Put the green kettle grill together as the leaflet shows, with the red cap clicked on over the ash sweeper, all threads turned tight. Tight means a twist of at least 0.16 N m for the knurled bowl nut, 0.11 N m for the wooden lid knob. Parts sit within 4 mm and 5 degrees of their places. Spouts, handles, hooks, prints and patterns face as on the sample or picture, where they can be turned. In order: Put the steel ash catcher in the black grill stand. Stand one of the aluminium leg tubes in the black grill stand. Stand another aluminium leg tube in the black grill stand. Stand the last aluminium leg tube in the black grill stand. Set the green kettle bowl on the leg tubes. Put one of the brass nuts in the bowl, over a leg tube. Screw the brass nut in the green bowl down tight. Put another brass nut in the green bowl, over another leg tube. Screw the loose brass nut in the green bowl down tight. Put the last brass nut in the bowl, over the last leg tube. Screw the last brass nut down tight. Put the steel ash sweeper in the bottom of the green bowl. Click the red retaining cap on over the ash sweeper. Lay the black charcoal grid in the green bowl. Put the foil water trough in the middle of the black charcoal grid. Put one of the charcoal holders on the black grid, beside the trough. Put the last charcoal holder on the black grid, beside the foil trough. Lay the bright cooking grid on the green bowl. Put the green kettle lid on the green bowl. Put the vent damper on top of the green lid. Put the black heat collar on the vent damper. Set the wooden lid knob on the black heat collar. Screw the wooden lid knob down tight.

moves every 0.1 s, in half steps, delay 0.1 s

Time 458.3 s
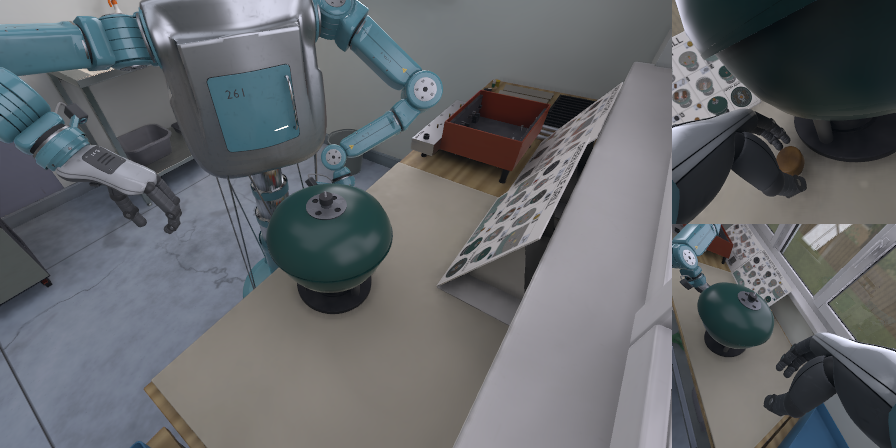C542 R424585352500600501599500483039t515520625i524573625m506574625e340531393 L502665417482596477422500562050t515486625i524420626m506420625e551588471

Lt500495500i500505500m500505500
Lt500496500i500506500m500505500
Lt500495500i500506500m500505500
Lt500495500i500506500m500505500
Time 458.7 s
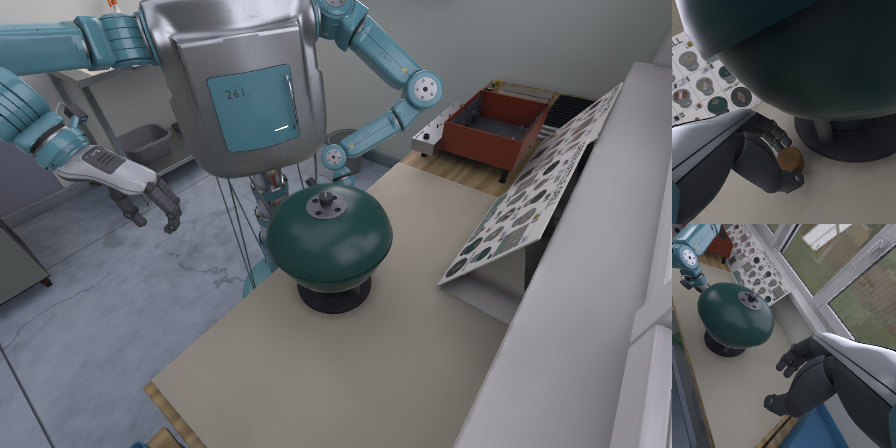C542 R424585352500600501599500483039t515520625i524573625m506574625e340531393 L502665417482596477422500562038t515480625i524427626m506427625e551588471

Lt500494500i500506500m500505500
Lt500498499i500502499m500501499
Lt501491498i499504499m500503499
Lt501483495i499507498m500507497
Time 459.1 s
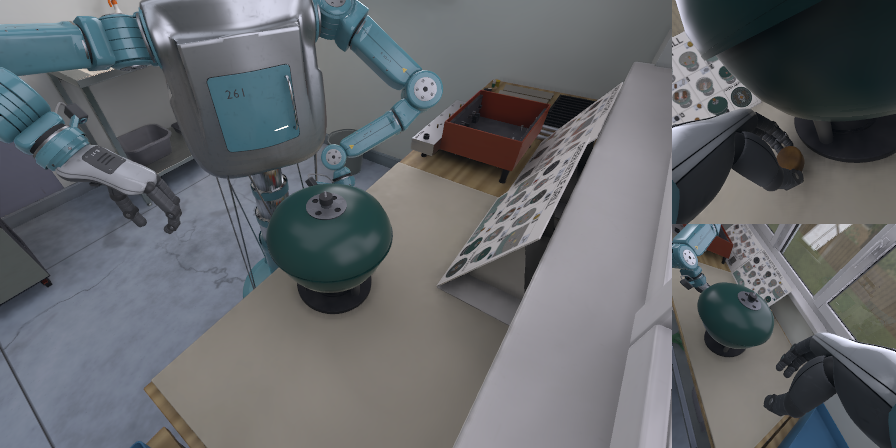C542 R424585352500600501599500483039t515520625i524573625m506574625e340531393 L502664417482596477422500562033t515479625i524431626m506429626e551588471

Lt502478494i498510498m500509497
Lm500510497
Li498511497
Li499511497
